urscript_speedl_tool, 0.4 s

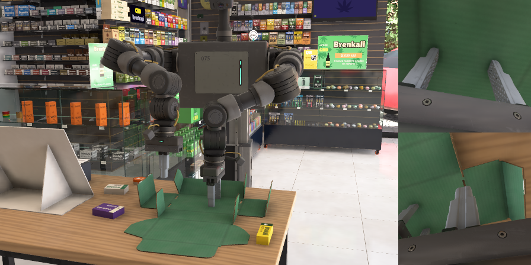R -115 378 1317, -3 100 -9, -96 0 29, 0. L 46 480 1361, 0 100 0, -28 0 -96, 70. Base. Camera 494, 0 18 98, 100 1 0

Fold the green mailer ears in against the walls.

speedl(in_tool([0.170, 0.006, 0.077, 0.00, 0.00, 0.00]), a=5) # right
rq_move(255) # right
speedl(in_tool([0.000, 0.000, 0.000, 0.00, 0.00, 0.00]), a=5) # left
rq_move(92) # left
set_base([0.000, 0.000, 0.000])
